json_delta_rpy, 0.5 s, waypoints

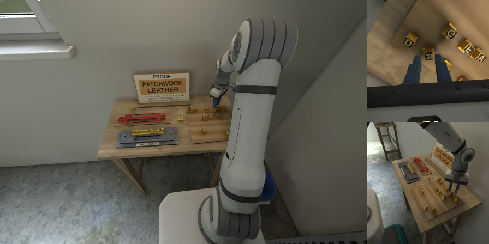R 585 -111 857, 0 0 -100, -70 71 0, 24. Camera 1 141 1419, 64 -7 -76, -11 -99 0

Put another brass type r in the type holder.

{"arm": {"position": {"x": 0.7, "y": 3.1, "z": -23.7}}}
